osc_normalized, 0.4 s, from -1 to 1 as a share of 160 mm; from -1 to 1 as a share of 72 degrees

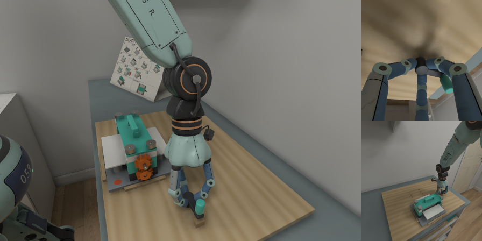R 449 -260 892, -4 -24 -97, -2 -97 24, 19, tips 0 -18 146, 14 8 146, -15 9 146. Base. Camera 308 -504 1237, 37 79 -49, 91 -41 3

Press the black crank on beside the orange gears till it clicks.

[-0.125, 0.056, 0.100, 0.236, 0.218, -0.113, 0.95, 0.000, 0.017, -0.008, -0.022, -0.015, -0.015, 0.019, -0.019, -0.015, 0.000, 0.000, 0.000]
